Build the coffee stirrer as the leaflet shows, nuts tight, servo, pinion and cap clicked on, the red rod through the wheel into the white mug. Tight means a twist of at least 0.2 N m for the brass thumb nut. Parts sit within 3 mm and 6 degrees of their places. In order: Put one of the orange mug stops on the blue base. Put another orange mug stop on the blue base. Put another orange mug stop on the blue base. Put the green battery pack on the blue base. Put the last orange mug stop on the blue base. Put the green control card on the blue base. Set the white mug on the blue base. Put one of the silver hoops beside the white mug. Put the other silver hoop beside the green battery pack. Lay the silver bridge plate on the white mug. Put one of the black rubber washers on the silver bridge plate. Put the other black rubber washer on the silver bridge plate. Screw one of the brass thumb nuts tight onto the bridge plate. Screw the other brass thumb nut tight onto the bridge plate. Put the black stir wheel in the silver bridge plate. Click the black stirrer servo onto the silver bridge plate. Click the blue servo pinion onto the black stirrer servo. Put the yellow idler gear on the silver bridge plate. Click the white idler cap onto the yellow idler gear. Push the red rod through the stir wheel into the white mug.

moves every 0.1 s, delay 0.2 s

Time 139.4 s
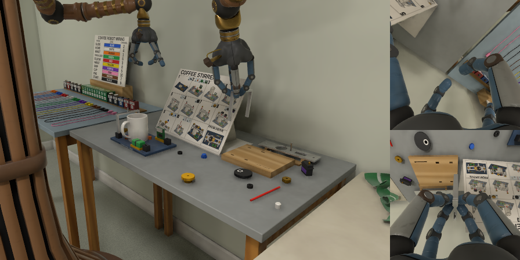C518 R536552516517596523498477597015t500483677i515503677m503517676r486497677e538450403 L441549647500600500425500434031t500525663i646500658m500475663r357500660e337488638

R450497509e509515521
R449508509t501512493i481486488m491484490e509526527
R450515509e508533531
R451519508e506537533
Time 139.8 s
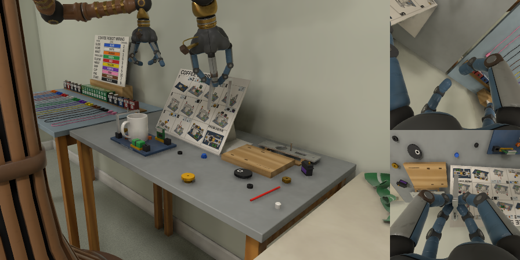C518 R517547520517596523498477597015t500482677i515503677m503516676r486496677e540449408 L441549647500600500425500434031t500525663i646500658m500475663r357500660e337488638

R452521508e504539535
R452522507t501512493m490484491r516515490e501540537
R452522507e498541538
R453523508t501512493e494543539
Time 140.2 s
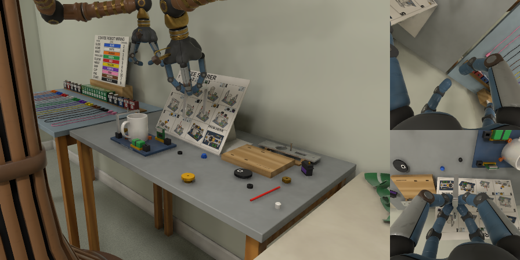C518 R496556523517596523498477597015t500482677i515503677m503516676r486496677e543465422 L441549647500600500425500434031t500525663i646500658m500475663r357500660e337488638

R453523508t501512493m489484490e491544539
R454523507t501512493e487542539
R455524506500501500500t501512493e484541537
R459525506t501512493
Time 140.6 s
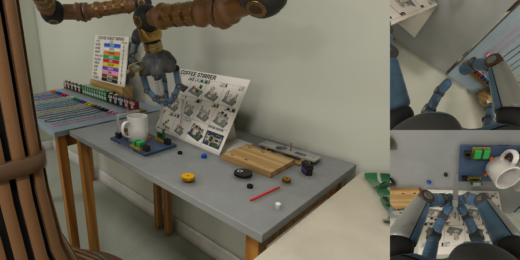C518 R475566527516596523498477597015t500482677i515503677m502517677r485497677e540485439 L441549647500600500425500434031t500525663i646500658m500475663r357500660e337488638

R474525503t501512493
R490522500t501512493m489484490
R498512499t502512493
R500503498t502512493m488484490
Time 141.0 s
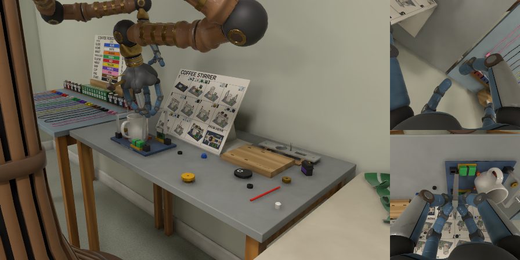C518 R460578529517596523499477597015t500482677i515503677m502517677r485497677e532501452 L440549647500600500425500434031t500525663i646500658m500475663r357500660e337488638

Rt502512493r517514489
Rt502512493
Rt502512493
Rt502512493
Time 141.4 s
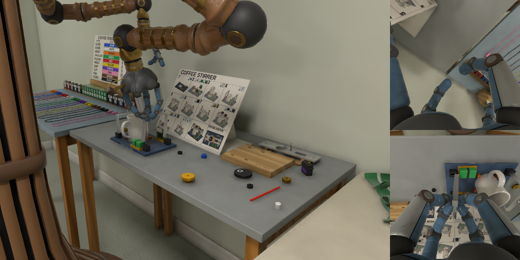C518 R460580529517596523499477597015t500482677i515503677m502517677r485497677e532502452 L440549647500600500425500434031t500525663i646500658m500475663r357500660e337488638

R500500499t502512493
Rt502512493m488484490
Rt502512493
Rt502512493
Rt502512493r517515489
Rt502512493m487484490
R500500499500500498500t502512493
R500501498499499495500t502512493
R499502498498499493500t502512493i482486489
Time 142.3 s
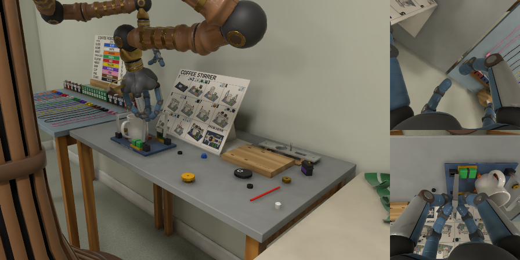C518 R461580529517596523499477597015t500482677i515503677m501517677r485497677e532502451 L440549647500600500425500434031t500525663i646500658m500475663r357500660e337488638

R498502498498500493500t502512493
R498501499499500494500t502512493
Rt502512493
Rt502512493
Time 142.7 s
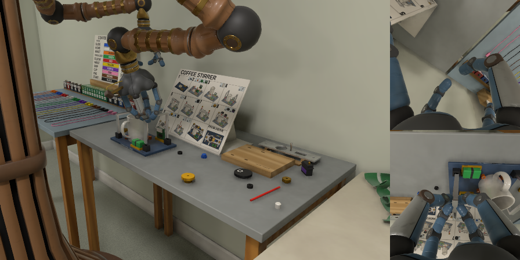C518 R461581529526594521496479598015t500482677i515503677m501517677r485497677e530505458 L440549647500600500425500434031t500525663i646500658m500475663r357500660e337488638

Rt502512493
Rt502512493
R500500498t502513493
R501502498500501500500t502513493
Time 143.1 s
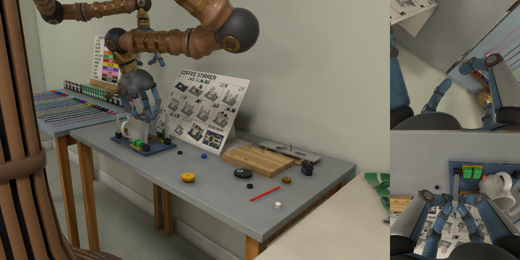C518 R461581529527594521496480598015t500482677i515503677m501517677r485497677e529506460 L440549647500600500425500434031t500525663i646500658m500475663r357500660e337488638

R501504499t502513493
R500504499500501500500t502512492r518515488
R500504498t502512492
R500504498t502512492
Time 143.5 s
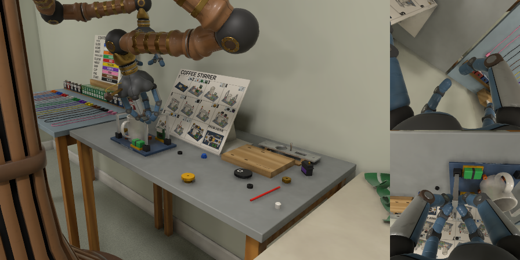C518 R461582529527594520497480598015t500483677i515503677m501517677r485497677e529506459 L440549647500600500425500434031t500525663i646500658m500475663r357500660e337488638

R500505499t502513493
R499505499t502513493
R499504498t502513493
R500504498t502513493
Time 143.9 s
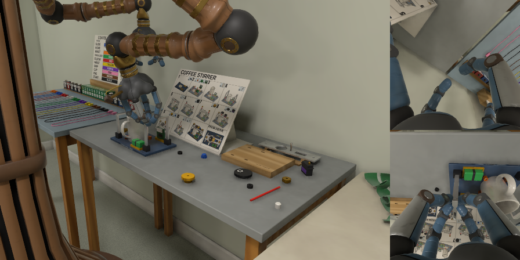C518 R461585529527594520497480598015t500482677i515503677m501517677r485497677e528506459 L440549647500600500425500434031t500525663i646500658m500475663r357500660e337488638

R500504499t502513492
R500504499t502513492
R500504499t502513492
R500504499t502513492
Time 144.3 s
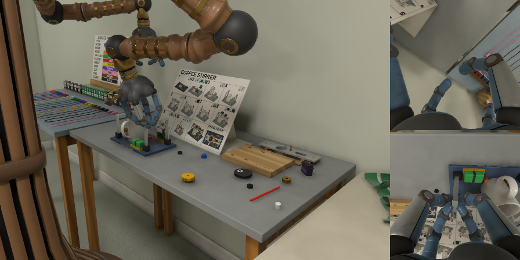C518 R461587529527594520497480598015t500482677i515503677m501517677r485497677e528507459 L440549647500600500425500434031t500525663i646500658m500475663r357500660e337488638

R499503499t502513492
Rt502513492
R500501499t502513493
Rt502513493
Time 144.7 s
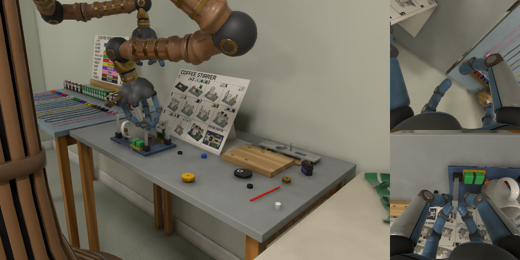C518 R461588529527594520497480598015t500483677i515503677m501517677r485497677e528507459 L440549647500600500425500434031t500525663i646500658m500475663r357500660e337488638

Rt502513493
Rt501507496i491496495m496491496r509504495
R500500498t500500499i499500500m500499500r501500500
Rt500499500i501500500m500501500r499500500
Rt500499500i501499500m499502500r498501500
R500500499t500498500i502498500r498501500
Rt500497500i503498500m498502500r497501500
R500495499t500490500i513497500m498510500r487503500
R500485499t500488501i515496500m498513501r485504500
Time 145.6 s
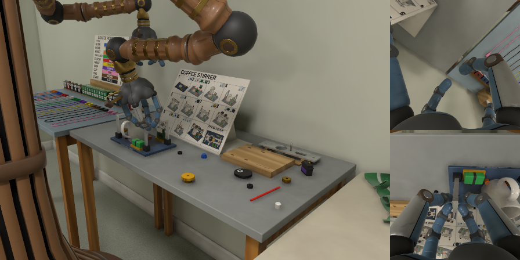C518 R461588529527594520497480598020t500480677i517505678m503519677r483496678e528507459 L440549647500600500425500434031t500525663i646500658m500475663r357500660e337488638

R499479499t500493501i511497501m499508501r490503501
R500480499t500499501i504499501m499503501e505493503
R500485499500500500500t500501501i500500501r500500501
R500493499m500500501
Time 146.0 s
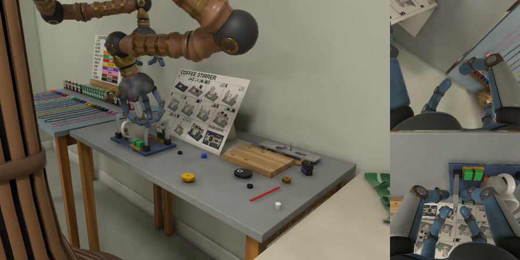C518 R461583529527594520497480598042t500469678i530500678m500530678r470499678e528506459 L440549647500600500425500434031t500525663i646500658m500475663r357500660e337488638

hold
hold
hold
hold
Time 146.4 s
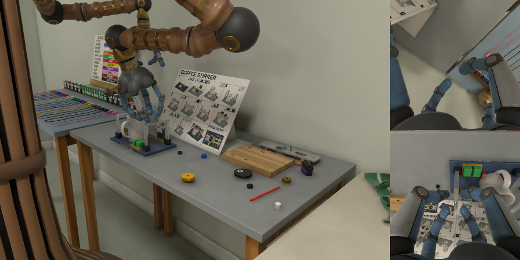C518 R461579529527594520497480598041t500470679i531500679m500530679r470500679e529505459 L440549647500600500425500434031t500525663i646500658m500475663r357500660e337488638

hold
R506492497500498500500t500498500i502500500m500502500r498500500
R515485494499495500500t500492500i508500500m500508500r492500500
R529489490497490501500t500487500i513500500m500513500r487500500
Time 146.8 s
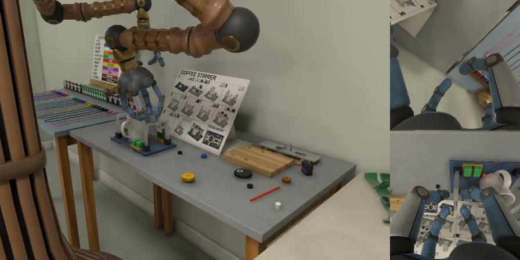C518 R461579529527594520497480598041t500470679i531500679m500530679r470500679e529505459 L440549647500600500425500434031t500525663i646500658m500475663r357500660e337488638

R541496486496485501500t500484500i516500500m500517500r483500500
R547499484496483501500t500483500i518500500m500518500r482500500
R548500483496483501500t500483500i518500500m500518500r482500500e523435467
R548499484496483501500t500484500i518500500m500518500r482500500e518434472
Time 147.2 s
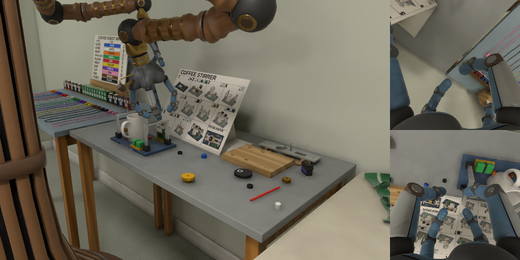C518 R473575525524595520483484597066t500456679i542500679m500542679r458500679e539489451 L440549647500600500425500434031t500525663i646500658m500475663r357500660e337488638

R547499485496483501500t500489500m500512500e513436476
R547499486496484501500e509438482
R548499488496484501500e505443489
R547500491496483501500e501458487
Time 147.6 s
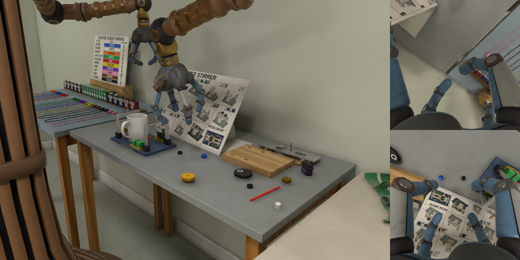C518 R494575519518596520458489590108t500436679i563500679m500563679r437500679e547461438 L441549647500600500425500434031t500525663i646500658m500475663r357500660e337488638

R547500493496483501500e498472484
R547499496496484501500e498484483
R547499498496484501500e497494484
R546500501496483501500e498503489
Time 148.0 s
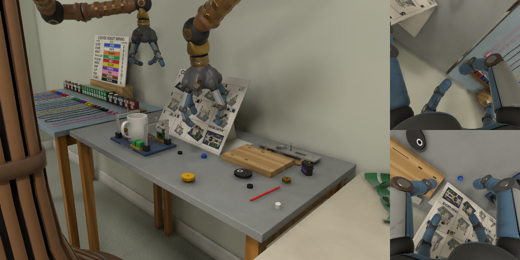C518 R515575515512598517436494577111t500434679i565500679m500565679r435500679e548442431 L441549647500600500425500434031t500525663i646500658m500475663r357500660e337488638

R546500504496483500500e500499500
R546499508496483500500e502500507
R546499511496483500500e503504511
R545500513496483500500
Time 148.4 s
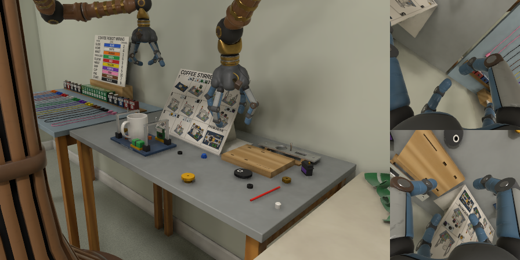C518 R536576516506599513419497558111t500434679i565500679m500565679r434500679e547440426 L441549646500600500425500434031t500525663i646500658m500475663r357500660e337488638

R545500514496483500500
R546500515497483500500
R546503515497483500500
R546507514496484500500e503517531
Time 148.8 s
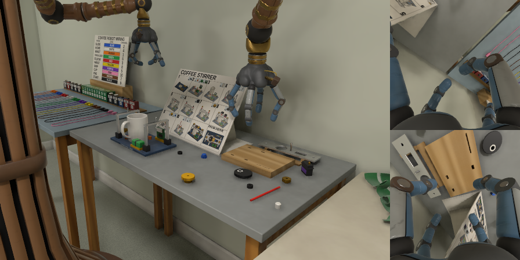C518 R557576521502600508406499535111t500434679i565500679m500565679r434500679e548440434 L441549647500600500425500434031t500525663i646500658m500475663r357500660e337488638

R544513515496484499500e502524535
R537524513497486499500e500532535
R528534509497489499500e497538533
R515542505e494540526
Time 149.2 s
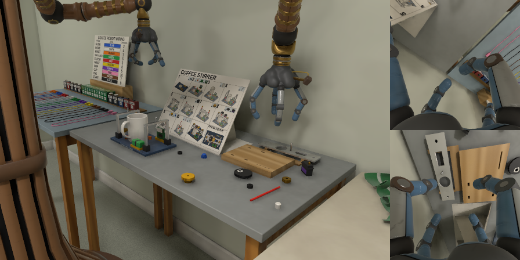C518 R578579529499600503400499510111t500434679i565500679m500565679r434500679e549448446 L441549646500600500425500434031t500525663i646500658m500475663r357500660e337488638

R504545501500498498500e493538520
R499538498
R498526498
R498513499
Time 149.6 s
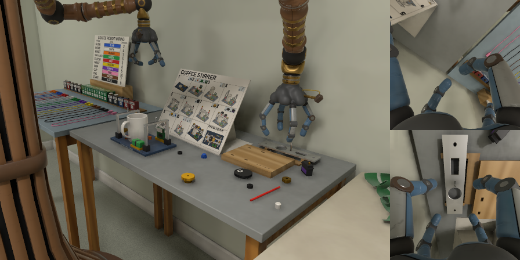C518 R586597532498600500400498499111t500434679i565500679m500565679r434500679e547465457 L441549647500600500425500434031t500525663i646500658m500475663r357500660e336488638

R498504499e498510504
Re498507501
hold
hold
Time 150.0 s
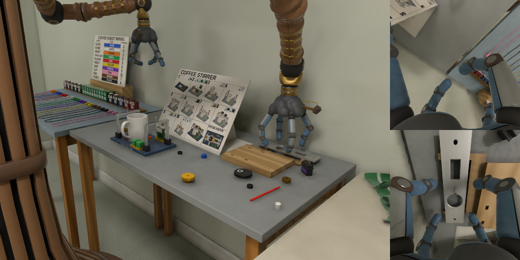C518 R586605531499600500400499499111t500434679i565500679m500565679r434500679e545471458 L441549647500600500425500434031t500525663i646500658m500475663r357500660e336488638

hold
hold
hold
R499498500
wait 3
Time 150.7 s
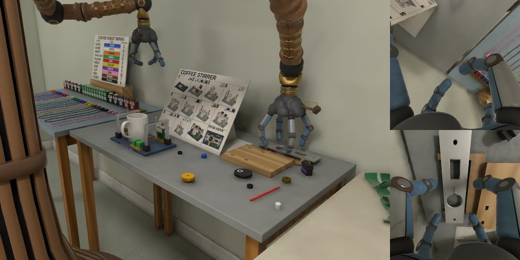C518 R586605531500600500400500499111t500434679i565500679m500565679r434500679e545471457 L441549647500600500425500434031t500525663i646500658m500475663r357500660e336488638

R499505499500501500500t500505500i495500500m500495500r505500500
R500511498
R500513499t500505500i495500500m500495500r505500500
R500511499t500505500i495500500m500495500r505500500
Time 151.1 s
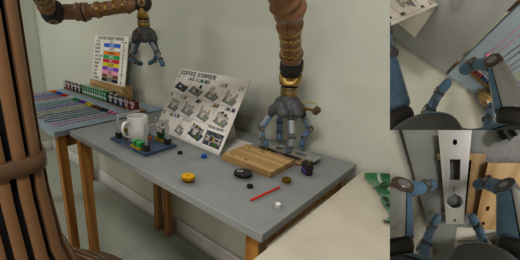C518 R586606531500600500400500500107t500437679i563500679m500563679r437500679e545472458 L441549647500600500425500434031t500525663i646500658m500475663r357500660e336488638

R499506499t500505500i495500500m500495500r505500500
Rt500505500i495500500m500494500r505500500
Rt500505500i495500500m500495500r505500500
Rt500505500i495500500m500495500r505500500
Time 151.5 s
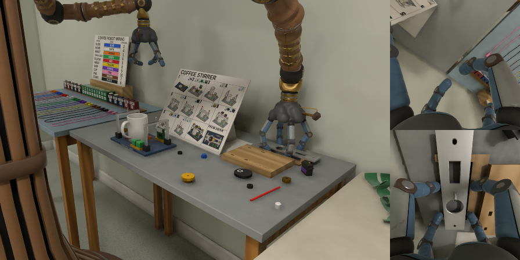C518 R586610531499600500400499500095t500443679i558500679m500558679r442500679e544476459 L441549647500600500425500434031t500525663i646500658m500475663r357500660e337488638

Rt500505500i495500500m500495500r505500500
Rt500499500i495500500m500495500r505500500
Rt500498500i495500500m500495500r505500500
Rt500502500i499500500m500499500r500501500
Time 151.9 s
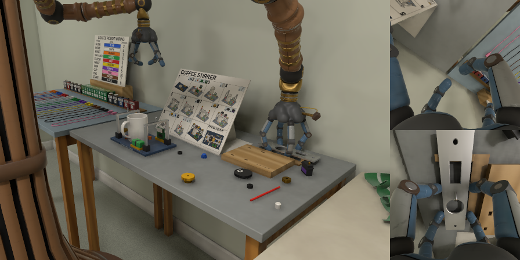C518 R586610531499600500400499500085t500448679i553500679m500553679r449500679e544476459 L441549647500600500425500434031t500525663i646500658m500475663r357500660e337488638

Rt500509498i491500498m500491498r508501498
Rt500514496i483500495m500482495r517501495
Rt500516495i477499493m499476492r523501492
Rm497479493r520502493
Ri480495494m495483494r518505494
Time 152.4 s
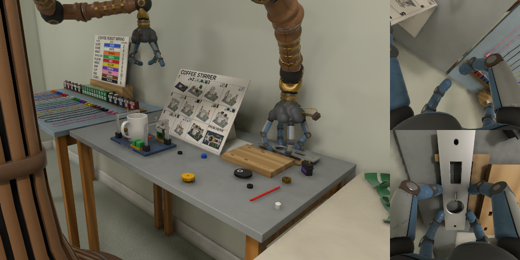C518 R586610531499600500400499500076t500452678i549503678m503548678r453497678e544476459 L441549647500600500425500434031t500525663i646500658m500475663r357500660e337488638

Ri482492494m493484495r516508495
R498497500i482491494
R499486500m492484494r516509494e503491501
R500471500i482490493r516510494e506480497
R500456499i482489493e508471492
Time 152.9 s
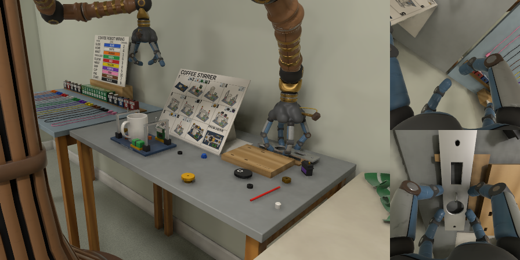C518 R586610531500600500400500500073t500453678i547505678m504546677r455495677e544476459 L441549647500600500425500434031t500525663i646500658m500475663r357500660e336488638

R499447498e508466488
R499444499i482487493m491484494r516511494e507465489
R499444500e505465491
R499444500i482486493m490484494r516512494e504467493
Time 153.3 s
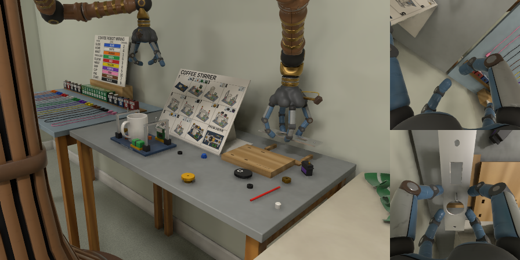C518 R586593531500600500400500500073t500453678i547504677m504546677r455496677e547462454 L441549647500600500425500434031t500525663i646500658m500475663r357500660e336488638

R497444499e502466491
R491445499i482485493m488484494r516513494e501467490
R484446499e499466490
R476450497e498466491
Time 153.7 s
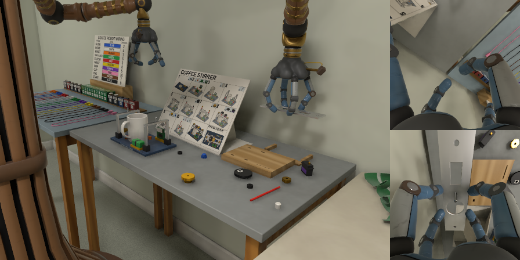C518 R585569531501600500400501500074t500453678i547504678m504546677r455496677e549445447 L441549647500600500425500434031t500525663i646500658m500475663r357500660e336489638

R467456497m487484494r516514494e496467489
R458465496e496473491
R452474496m486484494r516515494e496478494
R448483495e496481496
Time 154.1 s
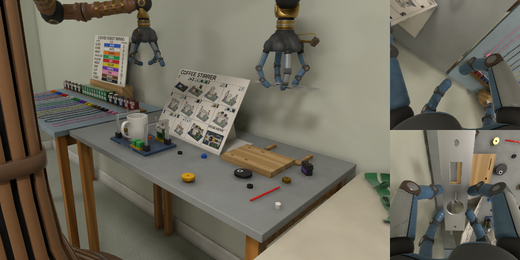C518 R575548530501600501400501500074t500453678i547503678m504546677r455496677e548428441 L441549646500600500425500434031t500525663i646500658m500475663r357500660e336488638

R446490495e497486499
R445495495e498490502
R444498495t501514495m485484494e499493505
R444499497e500496509
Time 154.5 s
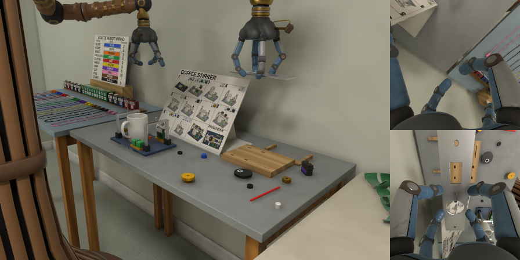C518 R553540528501600500400501500074t500453678i547503678m504546677r455497677e546417437 L441549647500600500425500434031t500525663i646500658m500475663r357500660e337488638

R444499499e501498513
R445499502e502501519
R445499506e503503525
R445500509500501501500e503506531
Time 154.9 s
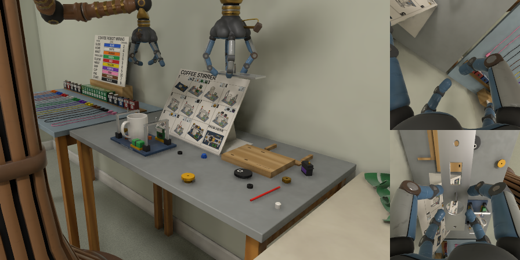C518 R529540526501600500400501500074t500453678i547503678m503546677r455497678e545414439 L441549646500600500425500434031t500525663i646500658m500475663r357500660e337488638

R446500511e503508535
R447499514e502510540
R448499517e500512546
R449500520e498514551
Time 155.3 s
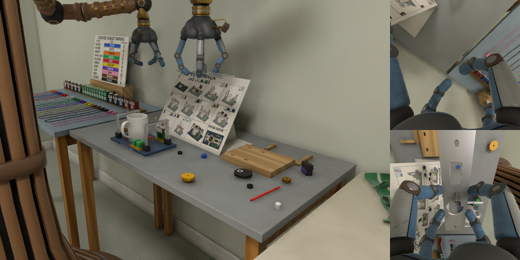C518 R505540530500600500400500501074t500453678i547503678m503546677r455497678e546415451 L441549647500600500425500434031t500525663i646500658m500475663r357500660e337488638

R450499522e495515553
R450500523e492516554
R451502523e488516556
R451505523
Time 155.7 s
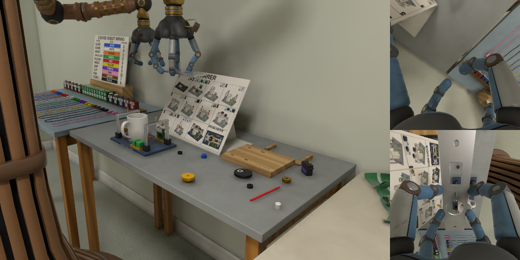C518 R482540539500600500400500501074t500453678i547503678m503546677r455497678e545420473 L441549647500600500425500434031t500525663i646500658m500475663r357500660e337488638

R452510522
R455518521e479528552
R460526519e478530547
R471537513e481536535
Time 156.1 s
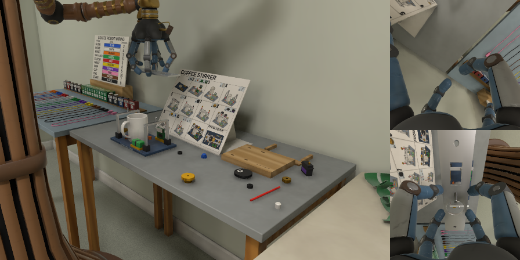C518 R460543550500600500400500501074t500453678i547503678m503546677r455497678e539428498 L440549647500600500425500434031t500525663i646500658m500475663r357500660e337488638

R483546506e487538522 Le503501500
R493550501e492537511
R500549498
R501541497
